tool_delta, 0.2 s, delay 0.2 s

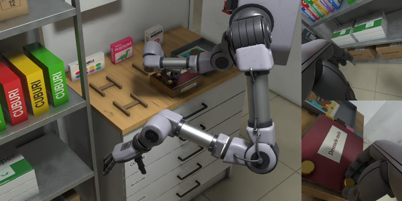R 88 1167 1745, 0 100 1, 88 0 47, 17, tips 14 29 124, 22 62 125, 5 61 126, -12 42 56, -28 40 51. L -85 1060 1062, 0 100 0, 98 0 -22, 96, tips 15 12 123, 26 -105 124, 5 -106 125, -16 -106 122, -40 -102 103. Base. Camera 1239, 0 59 81, 100 0 0

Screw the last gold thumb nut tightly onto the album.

R499500497500500442507t501496500i501505500m500505499r500500501l500500501 L500500500 B500500500
